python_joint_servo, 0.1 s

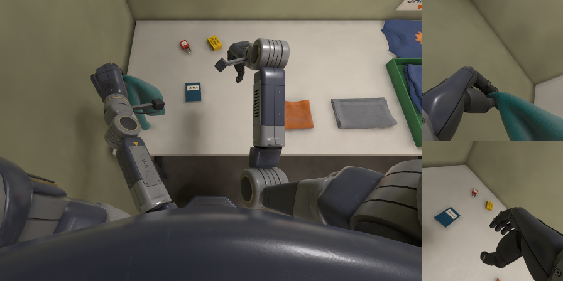R joints -42 26 39 92 -7 -71 -15, 555 -81 297, 8 2 -100, 96 26 9, 54, tips 15 12 124, 21 81 125, 4 81 125, -13 81 122, -28 84 109. L joints 76 -29 -51 109 -158 10 135, 504 283 331, 66 27 -71, -65 -26 -71, 0, tips 14 -41 125, 24 -53 126, 5 -53 126, -13 -47 121, -28 -49 110. Torso joints 820. Base. Head 0 69. Camera 89 0 855, 36 0 -93, 0 -100 0
right.servo_j([-0.739, 0.455, 0.682, 1.608, -0.114, -1.243, -0.262])
right.gripper.move(0.054)
right.move_thumb(0.015, 0.012, 0.124)
right.move_index(0.021, 0.081, 0.125)
right.move_middle(0.004, 0.081, 0.125)
right.move_ring(-0.013, 0.081, 0.122)
right.move_little(-0.028, 0.084, 0.109)
left.servo_j([1.322, -0.512, -0.882, 1.895, -2.750, 0.166, 2.352])
left.gripper.move(0.000)
left.move_thumb(0.014, -0.041, 0.125)
left.move_index(0.024, -0.053, 0.126)
left.move_middle(0.005, -0.053, 0.126)
left.move_ring(-0.013, -0.047, 0.121)
left.move_little(-0.028, -0.049, 0.110)
torso.move(0.820)
base.move(0.000, 0.000, 0.000)
head.move(-0.001, 1.200)

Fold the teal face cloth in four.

right.move_middle(0.004, 0.082, 0.125)
left.move_thumb(0.019, -0.073, 0.110)
left.move_index(0.019, -0.034, 0.118)
left.move_middle(0.005, -0.043, 0.121)
left.move_little(-0.028, -0.049, 0.109)
